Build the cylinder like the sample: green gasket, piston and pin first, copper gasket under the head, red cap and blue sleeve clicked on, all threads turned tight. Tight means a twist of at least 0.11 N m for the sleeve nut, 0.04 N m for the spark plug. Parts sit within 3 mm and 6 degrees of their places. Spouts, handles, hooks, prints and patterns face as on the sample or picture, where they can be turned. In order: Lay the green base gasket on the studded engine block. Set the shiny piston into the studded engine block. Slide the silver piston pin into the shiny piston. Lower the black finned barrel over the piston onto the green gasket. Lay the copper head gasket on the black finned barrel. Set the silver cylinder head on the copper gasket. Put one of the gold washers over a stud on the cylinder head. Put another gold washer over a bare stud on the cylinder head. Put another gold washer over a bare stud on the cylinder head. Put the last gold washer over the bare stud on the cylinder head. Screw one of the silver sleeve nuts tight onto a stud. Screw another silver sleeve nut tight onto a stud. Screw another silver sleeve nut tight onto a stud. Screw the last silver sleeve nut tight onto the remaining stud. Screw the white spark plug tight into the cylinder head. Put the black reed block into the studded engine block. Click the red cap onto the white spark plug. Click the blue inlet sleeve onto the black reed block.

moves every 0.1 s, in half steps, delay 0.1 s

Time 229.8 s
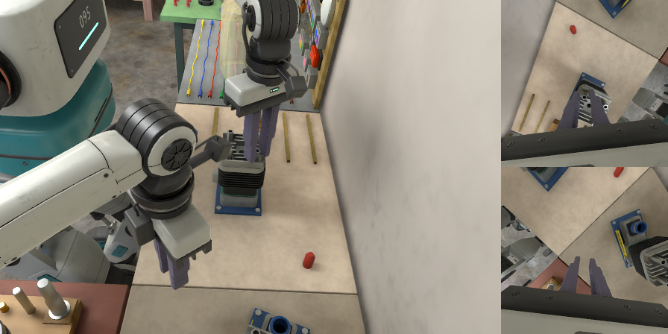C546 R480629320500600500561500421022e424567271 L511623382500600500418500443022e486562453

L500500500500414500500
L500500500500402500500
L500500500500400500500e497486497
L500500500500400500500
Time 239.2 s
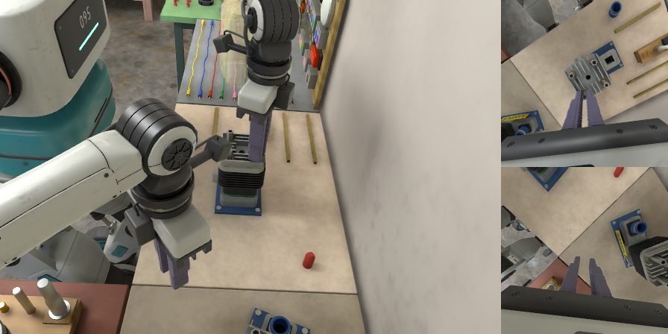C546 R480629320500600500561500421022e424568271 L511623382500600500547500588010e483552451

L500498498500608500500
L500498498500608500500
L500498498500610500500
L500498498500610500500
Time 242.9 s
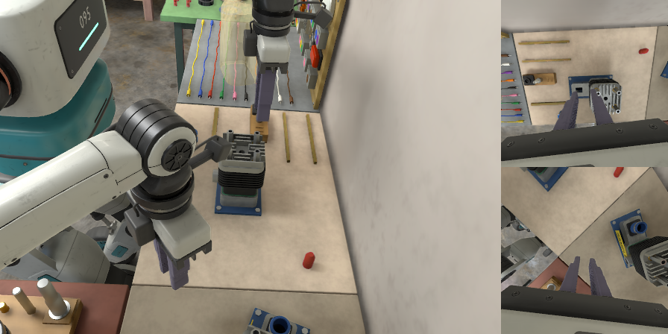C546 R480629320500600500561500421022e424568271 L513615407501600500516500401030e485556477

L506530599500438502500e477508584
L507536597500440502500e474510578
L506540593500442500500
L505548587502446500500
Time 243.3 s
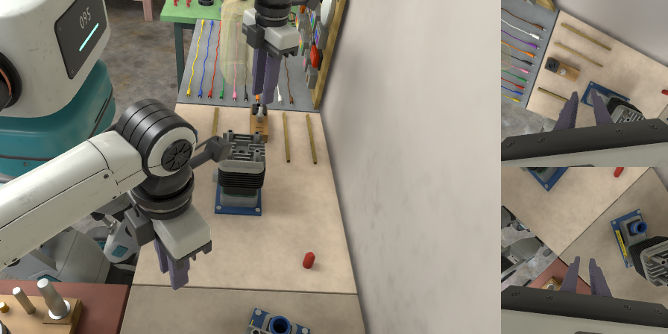C546 R480629320500600500561500421022e424568271 L515622430500600499560500420030e480558497

L505552577500452502500
L505548554500466502500
L503538530500482500500
L501522512502494500500
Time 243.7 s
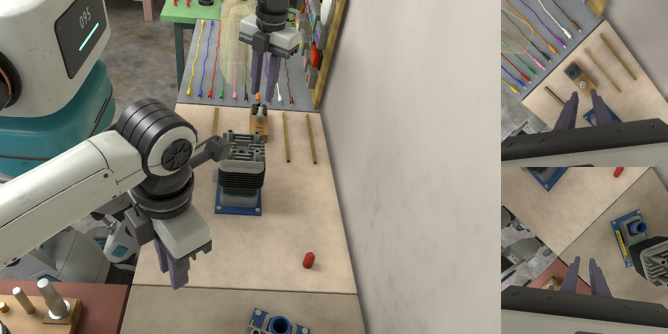C546 R480629321500600500561500421022e424568271 L516633446500600499584500446030e475563509

hold
hold
L500500500500500500500
L500502500
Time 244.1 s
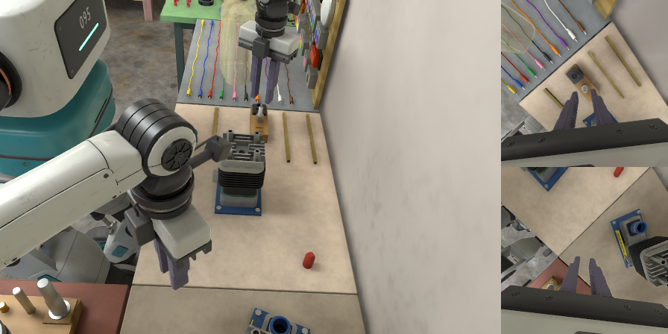C546 R480629320500600500561500421022e424568271 L516635448500600500586500448030e475565510

L500516500500496500500
L502532500500494500500
L502546500500496500500
L500552498
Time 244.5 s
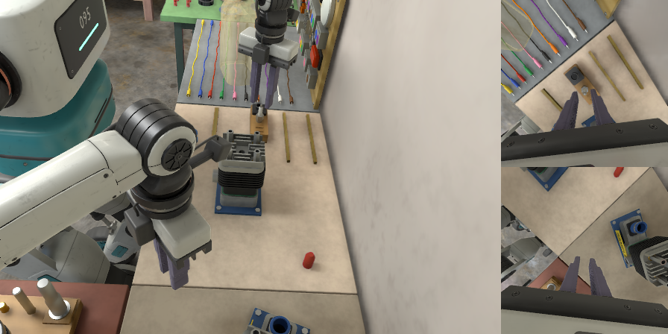C546 R480629320500600500561500421022e424568271 L517640448500600500587500451030e475566510

L500544498
L500528500500500498478
L500514502
L500506500
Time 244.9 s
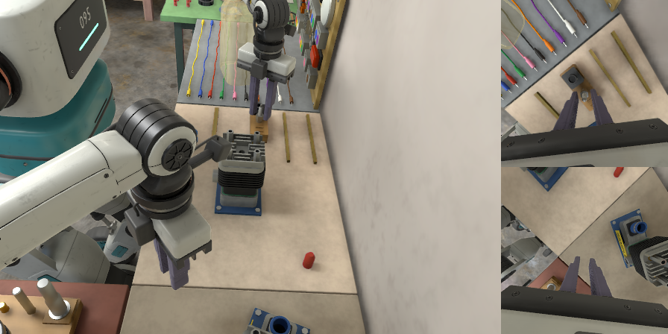C546 R480629320500600500561500421022e424568271 L516649448500600500587500451030e476570510

hold
hold
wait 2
L500478498500498500500e500484498
L499456496500492500500e498470499
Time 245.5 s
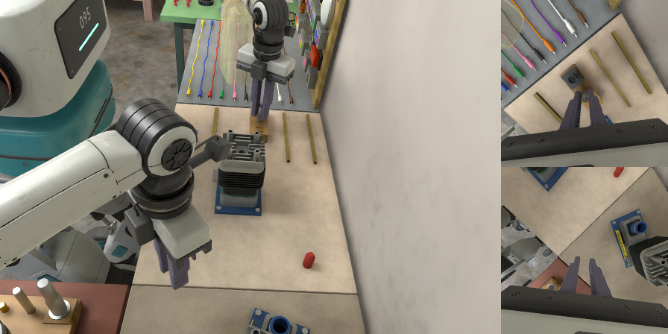C546 R480629320500600500561500421022e424568271 L516649448500600500587500451017e476571510

L496438484500472500500
L495432470500450502500
L493436463500438502500
L492446461500434500500
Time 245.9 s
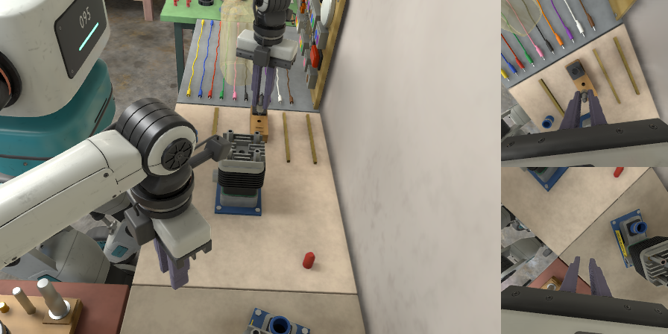C546 R480629320500600500561500421022e424568271 L516637444500600500596500471017e476564507

L492454461500432498500
L492458459498430500500
L492462459498430500500
L492466459500430500500e506468468
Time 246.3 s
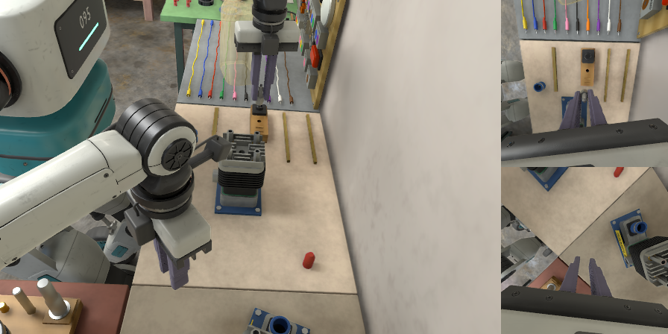C546 R480629320500600500561500421022e424568271 L514626435500600500597500523017e478558501

L492468459500430500500
L492468461500430498500
L492472461500430498500
L492474459498430500500
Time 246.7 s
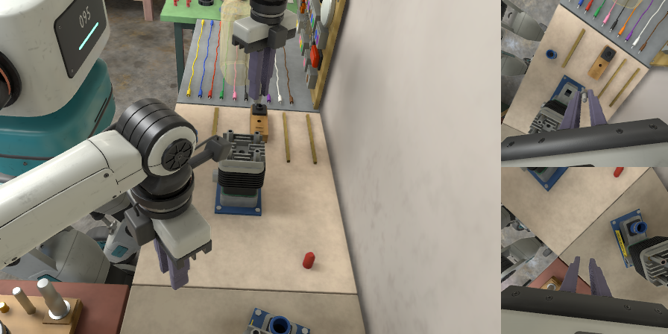C546 R480629320500600500561500421022e424567271 L512618426500600500571500570017e480551494

L492476459498430500500
L492478461500430500500
L492478461500430500500e497470462
L492480459500430500500e495470462
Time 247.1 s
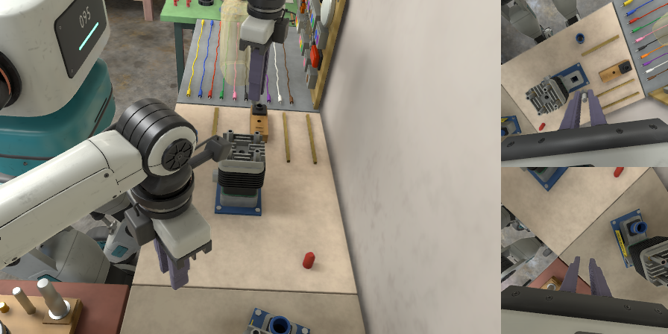C546 R480629320500600500561500421022e424567271 L510613417500600500525500597017e480546486

L492482459498430500500e495474462
L492484461500430500500e495478462
L490488461500430500500e495480462
L490490459500432498500
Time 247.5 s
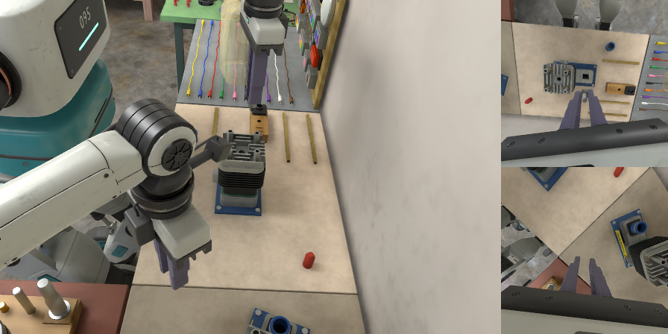C546 R480629320500600500561500421022e424568271 L508609408500600500471500596017e479540477

L492494459500432498500
L492496459498430500500
L492502461498430500500
L492512461500430500500
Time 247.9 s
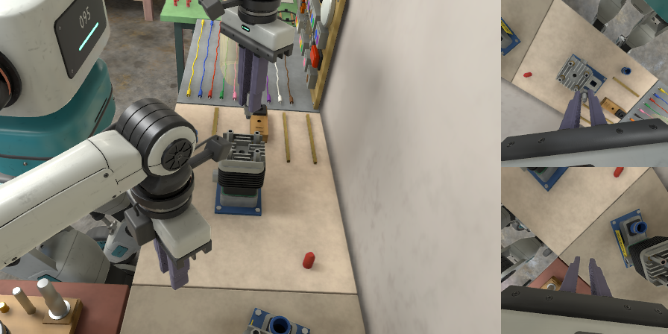C546 R480629320500600500561500421022e424568271 L506607399500600500426500568017e477536468

L492528461500434500500
L493542465500440500500
L495546479498460500500
L498542490498482500500
